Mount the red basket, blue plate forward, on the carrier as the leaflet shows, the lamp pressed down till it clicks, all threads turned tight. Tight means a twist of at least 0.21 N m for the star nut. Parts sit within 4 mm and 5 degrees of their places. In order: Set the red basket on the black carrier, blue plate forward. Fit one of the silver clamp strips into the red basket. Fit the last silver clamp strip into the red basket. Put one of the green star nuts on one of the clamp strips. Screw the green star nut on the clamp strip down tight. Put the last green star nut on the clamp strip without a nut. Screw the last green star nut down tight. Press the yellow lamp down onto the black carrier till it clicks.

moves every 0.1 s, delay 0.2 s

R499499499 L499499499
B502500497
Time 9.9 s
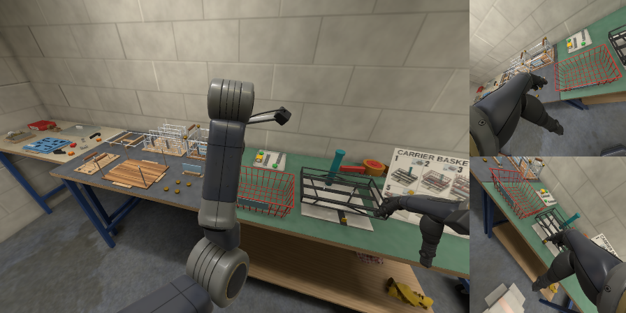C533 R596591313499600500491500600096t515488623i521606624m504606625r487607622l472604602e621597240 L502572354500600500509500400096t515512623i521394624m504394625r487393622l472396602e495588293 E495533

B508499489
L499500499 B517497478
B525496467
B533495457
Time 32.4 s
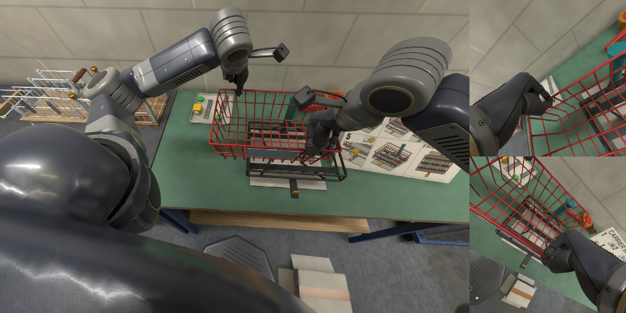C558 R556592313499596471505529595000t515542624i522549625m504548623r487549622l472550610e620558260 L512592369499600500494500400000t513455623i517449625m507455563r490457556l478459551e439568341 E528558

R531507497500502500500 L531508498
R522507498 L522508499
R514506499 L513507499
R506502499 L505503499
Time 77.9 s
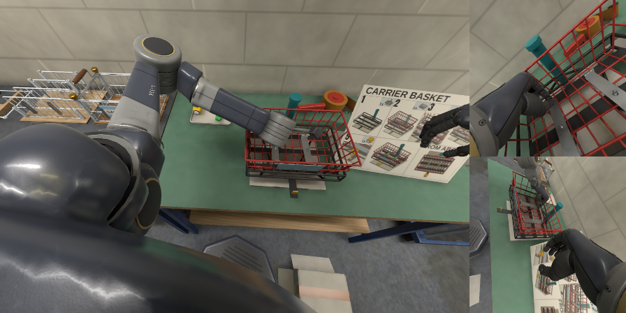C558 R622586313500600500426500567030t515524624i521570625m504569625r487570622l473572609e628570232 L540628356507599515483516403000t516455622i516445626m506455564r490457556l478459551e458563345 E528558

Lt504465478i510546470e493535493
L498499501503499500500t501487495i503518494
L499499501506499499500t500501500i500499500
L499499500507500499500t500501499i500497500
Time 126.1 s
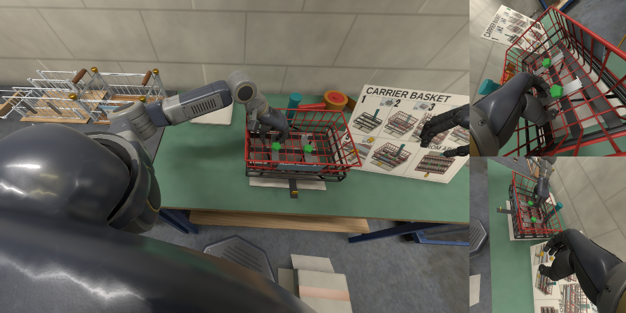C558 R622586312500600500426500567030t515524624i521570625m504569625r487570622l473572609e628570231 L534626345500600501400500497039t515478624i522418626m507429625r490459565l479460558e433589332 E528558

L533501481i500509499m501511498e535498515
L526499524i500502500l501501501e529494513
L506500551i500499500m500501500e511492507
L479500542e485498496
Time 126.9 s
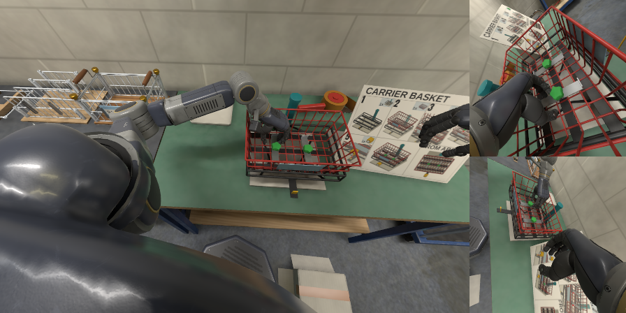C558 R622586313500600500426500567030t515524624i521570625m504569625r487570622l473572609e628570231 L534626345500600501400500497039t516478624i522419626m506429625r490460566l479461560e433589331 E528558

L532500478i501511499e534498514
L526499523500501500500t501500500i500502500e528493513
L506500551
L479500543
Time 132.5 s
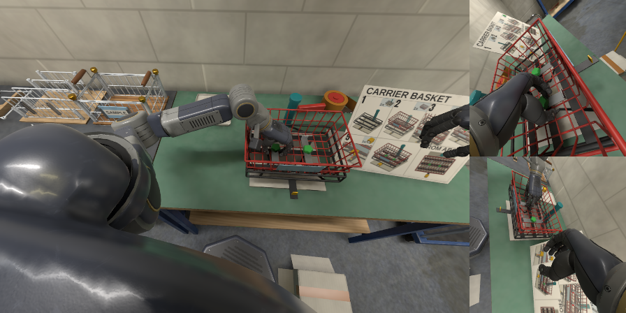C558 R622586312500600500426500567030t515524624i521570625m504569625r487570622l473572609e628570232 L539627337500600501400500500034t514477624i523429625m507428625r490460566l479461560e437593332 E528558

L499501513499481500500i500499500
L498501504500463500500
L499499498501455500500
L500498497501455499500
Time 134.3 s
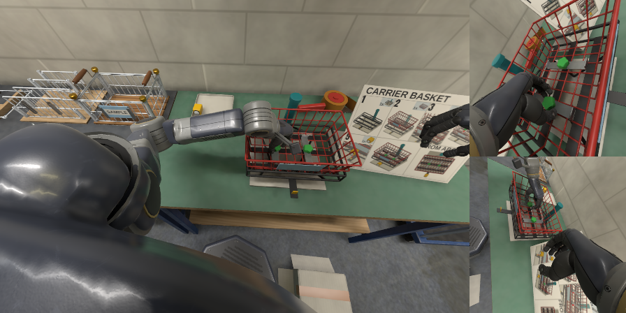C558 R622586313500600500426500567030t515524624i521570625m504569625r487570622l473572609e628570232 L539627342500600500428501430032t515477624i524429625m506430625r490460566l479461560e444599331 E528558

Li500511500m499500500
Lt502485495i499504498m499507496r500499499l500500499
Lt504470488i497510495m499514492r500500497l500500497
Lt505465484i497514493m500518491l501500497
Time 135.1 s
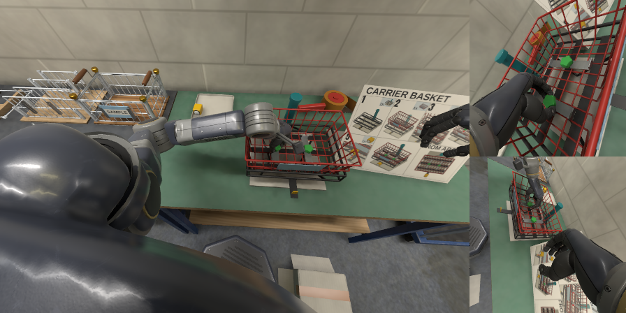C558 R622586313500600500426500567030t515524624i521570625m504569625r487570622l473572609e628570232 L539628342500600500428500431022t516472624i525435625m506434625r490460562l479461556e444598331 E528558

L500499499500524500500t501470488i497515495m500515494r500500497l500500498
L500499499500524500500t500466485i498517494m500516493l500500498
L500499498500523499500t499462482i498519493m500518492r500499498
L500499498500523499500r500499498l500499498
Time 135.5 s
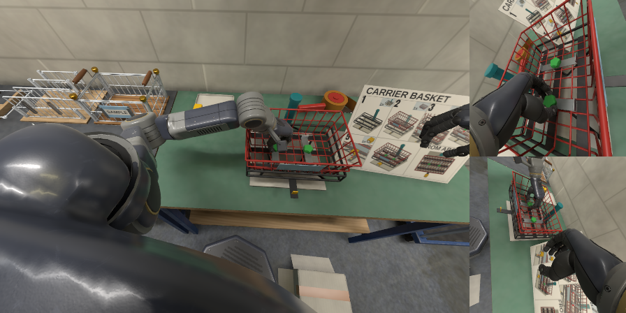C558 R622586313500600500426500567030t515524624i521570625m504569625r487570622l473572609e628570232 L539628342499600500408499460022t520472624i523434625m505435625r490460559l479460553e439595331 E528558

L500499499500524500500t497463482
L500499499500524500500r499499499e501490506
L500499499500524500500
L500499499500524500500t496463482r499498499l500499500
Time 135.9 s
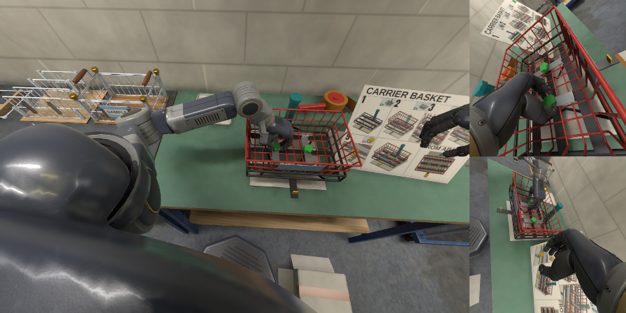C558 R622586313500600500426500567030t515524624i521570625m504569625r487570622l473572609e629570232 L539628342500600500400500495021t520471624i524435625m505435624r490459557l479459551e437591333 E528558

L500499498500523500500
L500499498500515500500t493464482
hold
hold
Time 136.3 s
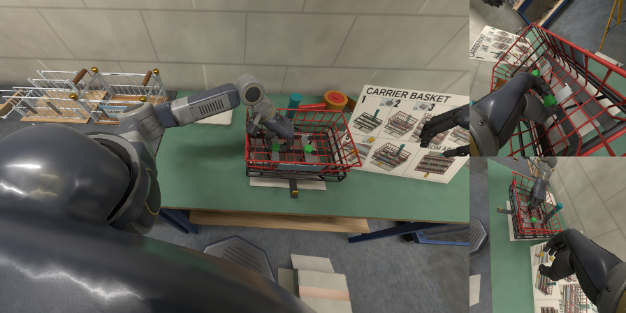C558 R622586313500600500426500567030t515524624i521570625m504569625r487570622l473572609e628570232 L539628341500600500403500524019t521471624i524436624m504436624r490458556l478458551e440590334 E528558

L500499500t492464482i497516494
L500499500500501500500
L500499500500506500500t491464482
L500499500500511500500
L500499500500514500500
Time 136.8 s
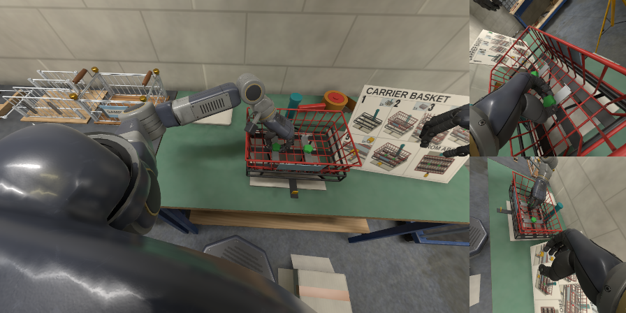C558 R622586313500600500426500567030t515524624i521570625m504569625r487570622l473572609e629570232 L539628342500600500404500527019t521470623i524437624m504435624r490458556l478458551e441590335 E528558

L500499501501514500500t490464483
hold
L500499501500503500500t489464483i498515495
hold
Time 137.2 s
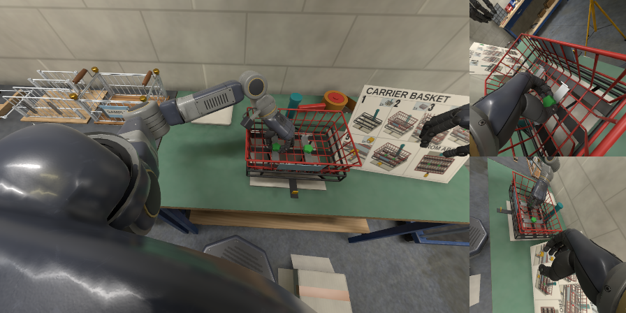C558 R622586313500600500426500567030t515524624i521570625m504569625r487570622l473572609e629570232 L539628341500600500410500543019t521470623i524437624m504435624r490458556l478458551e444590336 E528558

hold
L500500499500500500500
hold
hold
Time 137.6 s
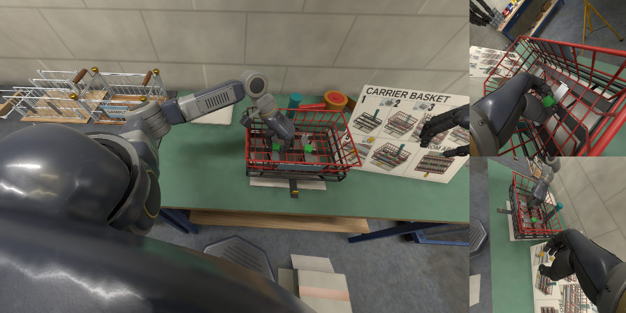C558 R622586313500600500426500567030t515524624i521570625m504569625r487570622l473572609e629570232 L539628342501600499410501544019t521470624i524438624m504435625r490458556l478458551e444590336 E528558

hold
Lt490468486i498511496m502516493
Lt494486496i499505499m501507498
Lt500501500i500499500m499500500
L499500500t500501500i500498500m499498500
L499500500t499502500i500497500m499497500
Lt498503500i500496500m500496500
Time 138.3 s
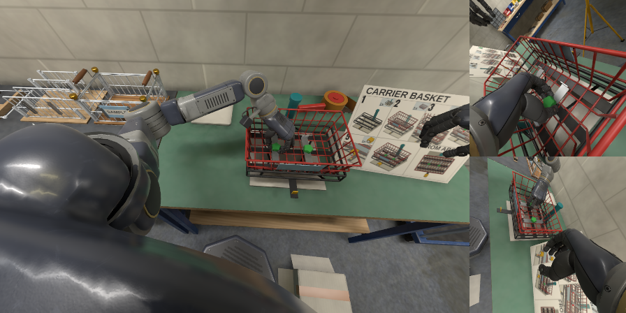C558 R622586313500600500426500567030t515524624i521570625m504569625r487570622l473572609e628570232 L539628341501600499410501544022t522473624i525436625m504434625r490458556l478458551e443590336 E528558

Lt496511500i500489500m501489500r500501502l500501501
Lt494518500i500485501m502486500r500502506l501502505
Lt495514500i499487501m502489500l500501504
Lt497506500l500501503
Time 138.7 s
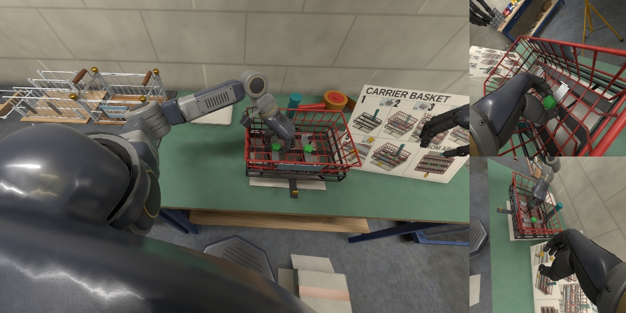C558 R622586313500600500426500567030t515524624i521570625m504569625r487570622l473572609e628570232 L539628341501600499410501544043t518483624i525426625m505423625r490459558l478459553e443590336 E528558

Lr500500502l500500502
Lr500500502
Lt499499500l501500502
Lr500500502
Lr500500502l500500502
L499494501501500500500r500500502
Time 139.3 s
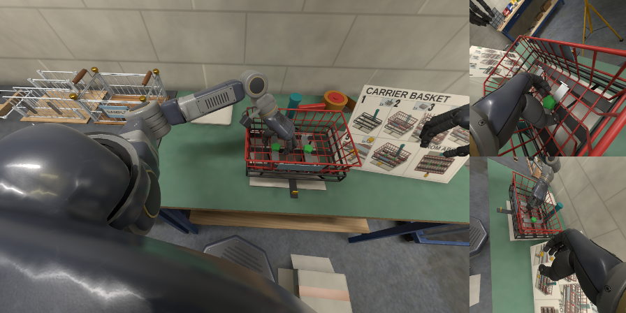C558 R622586313500600500426500567030t515524624i521570625m504569625r487570622l473572609e628570232 L539628341500600499410501544055t515489624i524419626m506418625r490460564l479460558e443590336 E528558

L499486503
L496477507501500500500l501501501
L492469512502498500500
L487465519503497499500e493480506
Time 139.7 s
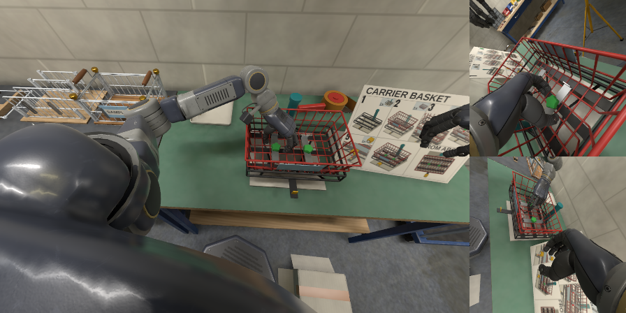C558 R622586313500600500426500567030t515524624i521570625m504569625r487570622l473572609e628570232 L538622343500600500410500544055t515489624i524419626m506418625r490460566l478460559e444587337 E528558

L483462524503497499500e490478505
L478463527503496499500e488480503
L473467527503496499500e486482501
L468474528503496498500e482488497
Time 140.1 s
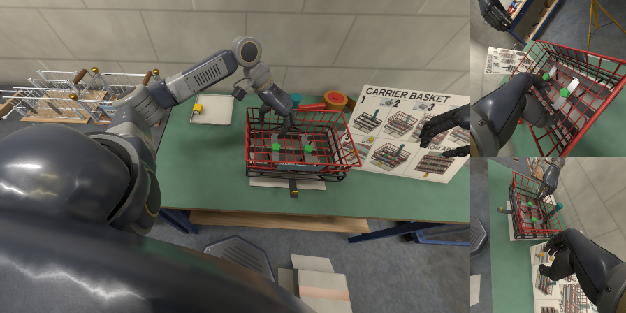C558 R622586313500600500426500567030t515524624i521570625m504569625r487570622l473572609e628570232 L531606354502600505408500539055t515489624i524419626m506418625r490460566l479461560e439579339 E528558

L464480529504496498500e479492494
L461489528504496499500e479496492
L458497528503495499500e480501490
L458505527503495499500e481505489
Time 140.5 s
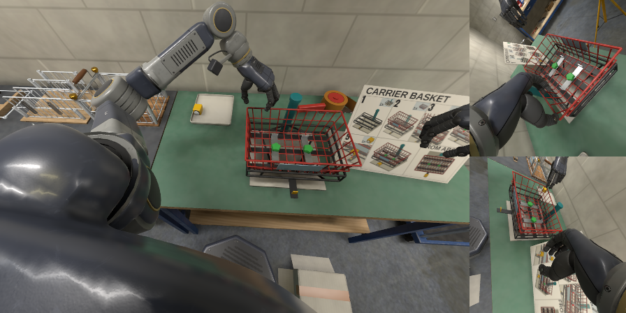C558 R622586313500600500426500567030t515524624i521570625m504569625r487570622l473572609e628570232 L516597367504599511406500533055t515489624i524419626m506418625r490460566l479461560e430575336 E528558

L459512526503496499500e483506489
L461517526503496499500
L462521525504496499500
L464525524504496500500
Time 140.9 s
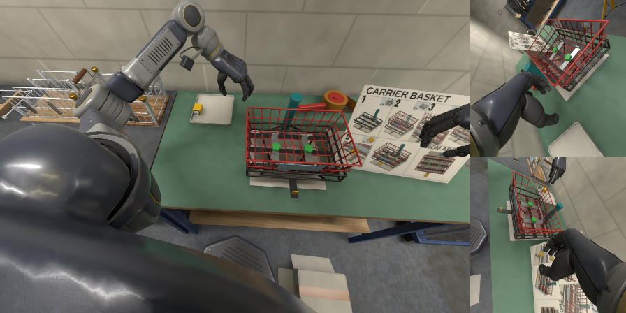C558 R622586313500600500426500567030t515524624i521570625m504569625r487570622l473572609e629570232 L498602379505599515404501527055t515489624i524419626m506418625r490460566l479461560e421578330 E528558

L466528523504496500500e492510490
L467529522503496500500e493509490
L466529522503496500500e496510492
L467530522504496500500e499511494
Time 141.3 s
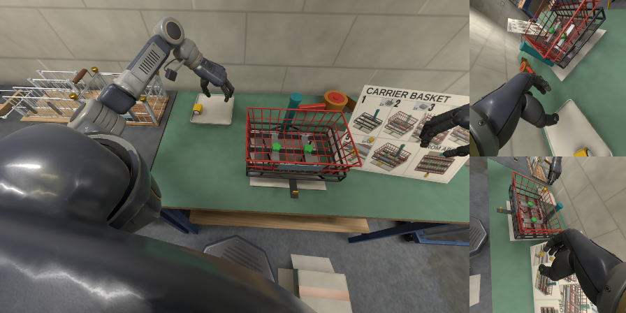C558 R622586313500600500426500567030t515524624i521570625m504569625r487570622l473572609e629570232 L482614390505598521402500521055t515488624i524419626m506418625r490460566l479461560e417583325 E528558

L468531522504496499500e501509496
L469531522503496499500
L469530522503496500500
L474528519503496500500
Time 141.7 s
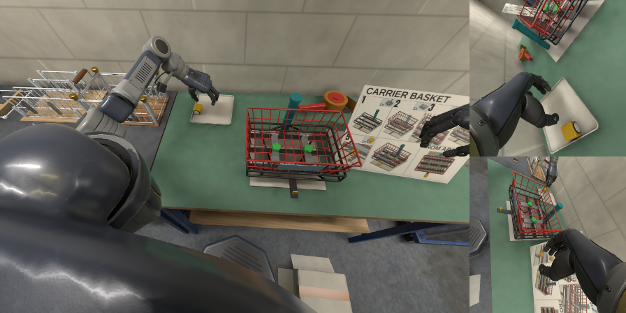C558 R622586313500600500426500567030t515524624i521570625m504569625r487570622l473572609e629570232 L468628401504597525401501515055t515488624i524419626m506418625r490460566l479461560e418588323 E528558

L479525515503497500500
L487519510
L494513506501499501500
L498507502
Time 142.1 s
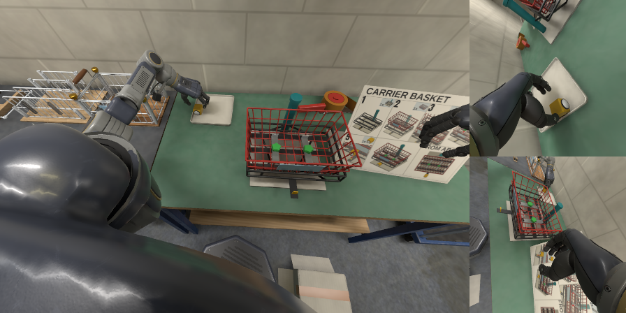C558 R622586313500600500426500567030t515524624i521570625m504569625r487570622l473572609e629570232 L458640408504596529401501511055t515488624i524419626m506418625r490460566l479461560e421590324 E528558

hold
hold
hold
hold
hold
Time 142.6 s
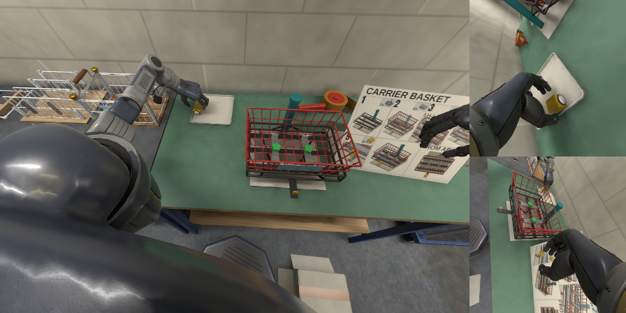C558 R622586313500600500426500567030t515524624i521570625m504569625r487570622l473572609e629570232 L458642409503596529401500510055t515488624i524419626m506418625r490460566l479461560e422590325 E528558

hold
L501498500
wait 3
L499507501501501499500t500493500i500507500m501506500
L498515504501502499500t500488500i500512500m501512500
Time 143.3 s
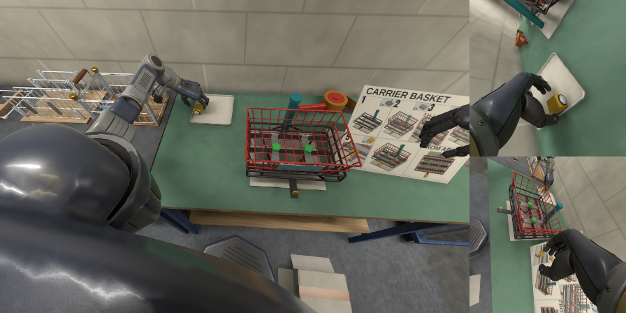C558 R622586313500600500426500567030t515524624i521570625m504569625r487570622l473572609e629570232 L458641409503596529401500510055t515488624i524419626m506418625r490460566l479461560e422590325 E528558

L499516504t500488500i500512500m500512500
L499511503t500489500i500508500m500512500
L499505501t500501500i500502500m499500500
Lt502482495i499511497m500508497r500500499l500500499
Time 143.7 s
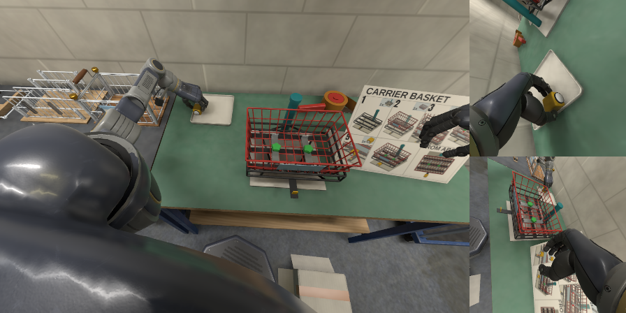C558 R622586313500600500426500567030t515524624i521570625m504569625r487570622l473572609e629570232 L458647411504595530401501512035t515479624i524429626m506429625r490460566l479461560e426590327 E528558

Lt504461485i498520493m499517492r500500497l500500497
Lt507449474i497527489m499525488l501500497
Lm499524489r500500497
Lt507450474i496529489m499526489r500500497l501499497
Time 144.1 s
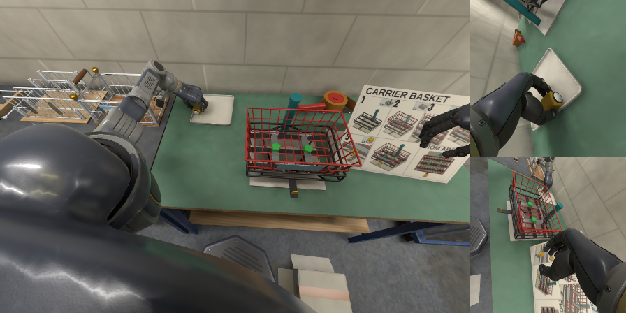C558 R622586313500600500426500567030t515524624i521570625m504569625r487570622l473572609e629570232 L458648412504595530401501512031t515477624i524431625m506430625r490460564l479461558e426590328 E528558

hold
L499500498r500500497
L500494496t506454478i493526491m498524490r500499497l500500498
L503486493t505459482i493523493m498521492l500500498e490497496
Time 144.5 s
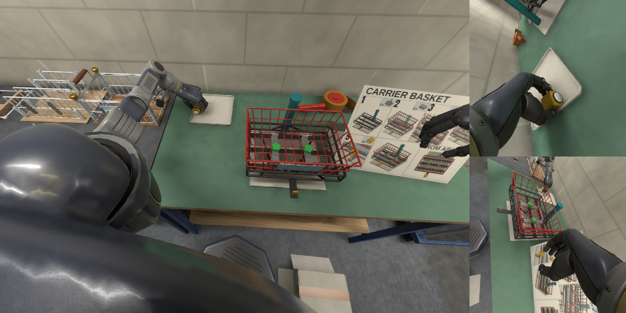C558 R622586313500600500426500567030t515524624i521570625m504569625r487570622l473572609e628570232 L458648412504595530401501512031t515477624i527432625m508430625r490460561l479460555e426591328 E528558

L510476486t506463485i495520494m497519493r500499497l500500498
L516470478t505466487i497520494m497517494l500499498
L521468470t505468489i498518494m498516494r500499498
L525468466t504470490m500514495l500499499
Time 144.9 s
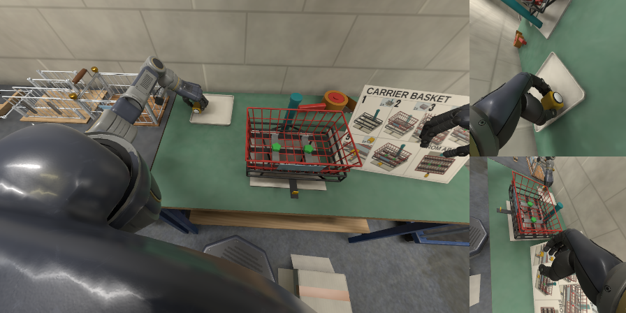C558 R622586313500600500426500567030t515524624i521570625m504569625r487570622l473572609e629570232 L461640407504595530401500512031t515477624i524431626m507430625r490459558l479460552e419591322 E528558

L527469464i498517495r500499499l500499499e486502485
L527469463500499500500t503468489i498518494m500515494r499499499e487499488
L526469463t504463485i497521493m499517493e490498491
L527470463t505458482i497523492m499520492e493497494
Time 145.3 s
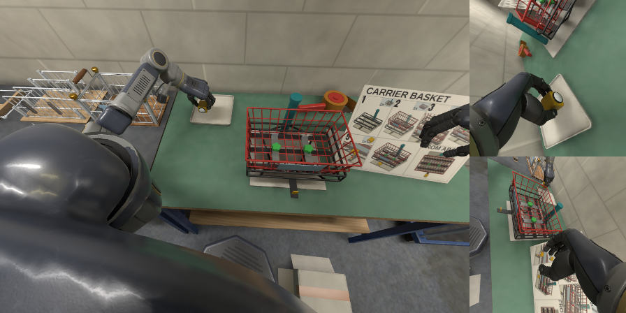C558 R622586313500600500426500567030t515524624i521570625m504569625r487570622l473572609e629570232 L472627393503595530401500511032t515478624i524431626m507431625r490458556l478459551e412592315 E528558

L527471462499500499500t505456480i497524491m499521491r500499500e495496497
L526472461t505455480i497525491e496495499
L527473461e498494502
L527474461t505456480e500492506
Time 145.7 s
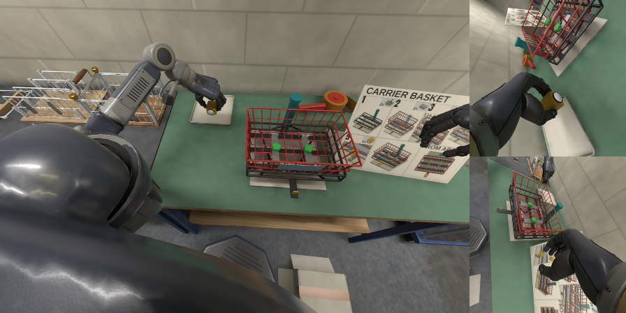C558 R622586313500600500426500567030t515524624i521570625m504569625r487570622l473572609e629570232 L484614376503595530401500510031t515477624i523431626m507431625r490457556l478458551e409590313 E528558

L527475461500499500500t505458482i498524492m499520492e501491508
L527476460t505460483i499523492m499519492e504490511
L527478459t504461484i499522493m499518493e506488514
L528481457t504462485i498521493e510487518
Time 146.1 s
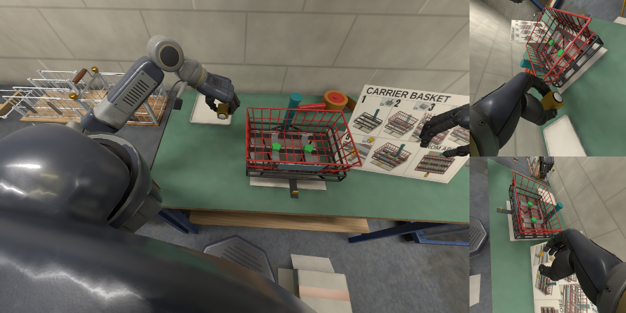C558 R622586313500600500426500567030t515524624i521570625m504569625r487570622l473572609e629570232 L496602359503595530400500509031t515477624i523431626m507431625r490457556l478458550e409586316 E528558

L528485457t504463485i497520493m498517493e512486520
L528488456499499499500t504464486e516484522
L528491455t504465487i497519494
L529494455m499516494
